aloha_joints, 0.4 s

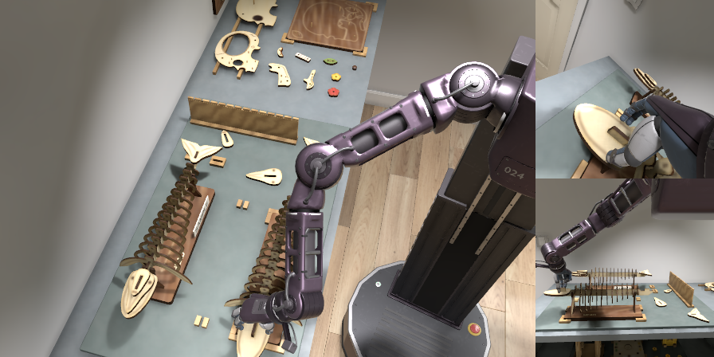R joints 62 46 -99 69 43 -72 121, 518 -383 156, 0 0 -100, 23 -97 0, 49, tips 13 9 105, 20 69 106, 6 72 106, -8 33 56, -18 33 50. Torso joints 905. Base. Camera 862 -168 1289, -51 -27 -81, -48 88 0
[1.090, 0.796, -1.725, 1.198, 0.744, -1.252, 2.115, 0.61, 0.013, 0.009, 0.105, 0.020, 0.069, 0.106, 0.006, 0.072, 0.106, -0.008, 0.033, 0.056, -0.018, 0.033, 0.050, 0.905, 0.000, 0.000, 0.000]

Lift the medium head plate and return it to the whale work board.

[1.251, 0.881, -1.805, 1.373, 0.817, -1.347, 2.120, 0.93, 0.013, -0.005, 0.104, 0.020, 0.083, 0.105, 0.006, 0.083, 0.105, -0.008, 0.033, 0.056, -0.018, 0.033, 0.050, 0.906, 0.000, 0.000, 0.001]
